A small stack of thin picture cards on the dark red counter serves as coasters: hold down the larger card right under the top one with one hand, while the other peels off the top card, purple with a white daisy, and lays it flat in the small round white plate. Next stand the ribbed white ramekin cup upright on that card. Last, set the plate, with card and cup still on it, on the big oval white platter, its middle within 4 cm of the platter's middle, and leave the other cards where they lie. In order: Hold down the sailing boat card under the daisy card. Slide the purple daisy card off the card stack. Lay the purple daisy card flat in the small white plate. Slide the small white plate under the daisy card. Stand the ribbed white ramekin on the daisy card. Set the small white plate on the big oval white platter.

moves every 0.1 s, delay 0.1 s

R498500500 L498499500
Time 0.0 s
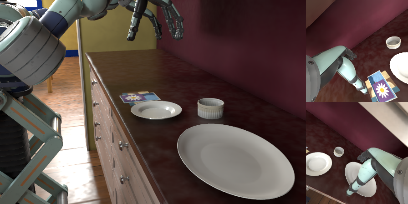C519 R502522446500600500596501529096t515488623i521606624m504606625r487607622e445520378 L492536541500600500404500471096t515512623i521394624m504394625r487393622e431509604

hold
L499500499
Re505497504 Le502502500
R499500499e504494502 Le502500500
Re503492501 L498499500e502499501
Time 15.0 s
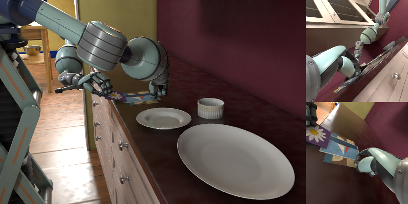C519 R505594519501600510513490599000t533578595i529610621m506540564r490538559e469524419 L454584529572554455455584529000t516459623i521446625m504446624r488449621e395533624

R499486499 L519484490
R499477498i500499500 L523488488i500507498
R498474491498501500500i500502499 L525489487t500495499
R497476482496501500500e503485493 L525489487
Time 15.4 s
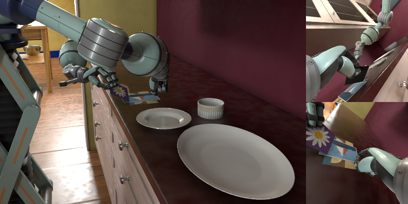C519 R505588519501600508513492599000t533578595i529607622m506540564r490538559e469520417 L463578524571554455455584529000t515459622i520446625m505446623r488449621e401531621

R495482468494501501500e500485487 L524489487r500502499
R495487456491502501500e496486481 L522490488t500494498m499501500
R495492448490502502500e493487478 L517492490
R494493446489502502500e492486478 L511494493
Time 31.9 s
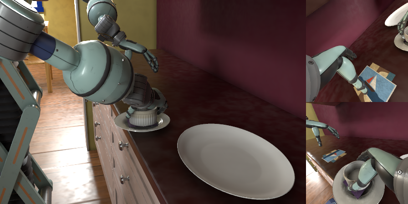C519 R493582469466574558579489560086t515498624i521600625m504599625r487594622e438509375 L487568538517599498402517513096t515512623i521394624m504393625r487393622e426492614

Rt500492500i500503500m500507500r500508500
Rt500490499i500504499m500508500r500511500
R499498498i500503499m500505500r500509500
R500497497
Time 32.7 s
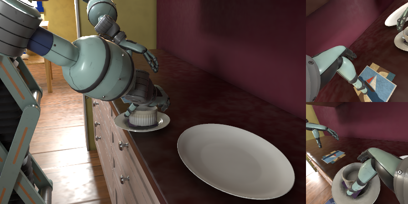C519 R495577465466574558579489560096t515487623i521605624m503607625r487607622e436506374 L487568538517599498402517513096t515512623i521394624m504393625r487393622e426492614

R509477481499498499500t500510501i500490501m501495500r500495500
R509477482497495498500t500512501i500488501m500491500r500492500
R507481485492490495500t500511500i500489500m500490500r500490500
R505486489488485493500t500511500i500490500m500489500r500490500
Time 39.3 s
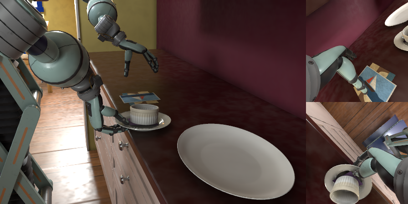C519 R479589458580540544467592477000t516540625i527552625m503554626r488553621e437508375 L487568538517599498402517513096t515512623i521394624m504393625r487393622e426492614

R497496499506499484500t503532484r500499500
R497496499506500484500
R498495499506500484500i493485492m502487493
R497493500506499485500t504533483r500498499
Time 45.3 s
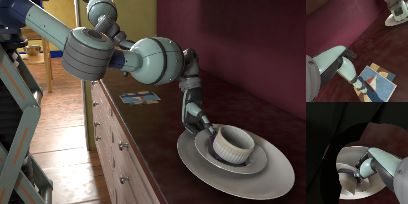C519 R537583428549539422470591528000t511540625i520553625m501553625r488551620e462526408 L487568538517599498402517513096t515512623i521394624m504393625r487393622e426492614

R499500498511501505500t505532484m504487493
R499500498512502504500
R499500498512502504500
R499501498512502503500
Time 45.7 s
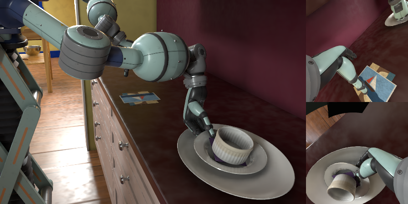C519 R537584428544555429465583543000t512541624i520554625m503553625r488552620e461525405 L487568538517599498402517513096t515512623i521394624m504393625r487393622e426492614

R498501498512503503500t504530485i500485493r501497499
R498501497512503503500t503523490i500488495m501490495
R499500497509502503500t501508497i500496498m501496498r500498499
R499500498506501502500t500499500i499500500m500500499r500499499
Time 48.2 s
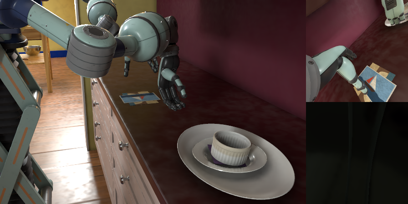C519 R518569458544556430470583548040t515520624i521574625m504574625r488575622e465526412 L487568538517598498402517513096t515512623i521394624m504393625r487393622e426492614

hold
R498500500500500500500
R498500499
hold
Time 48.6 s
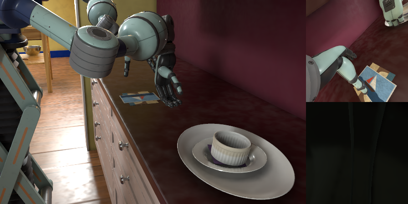C519 R517569459544556430470583548040t515520624i521574625m504574625r488575622e465526413 L487568537517598498402517513096t515512623i521394624m504393625r487393622e426492614

hold
hold
hold
hold
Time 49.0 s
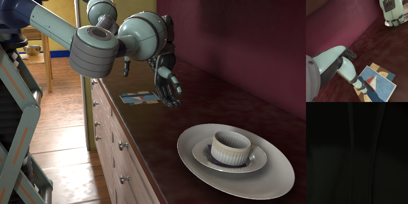C519 R517569459544556430470583548040t515520624i521574625m504574625r488575622e465526413 L487568538517598498402517513096t515512623i521394624m504393625r487393622e426492614

hold
hold
hold
hold
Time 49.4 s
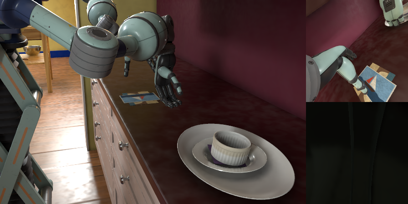C519 R517569459544556430470583548040t515520624i521574625m504574625r488575622e465526413 L487568538517598498402517513096t515512623i521394624m504393625r487393622e426492614

done
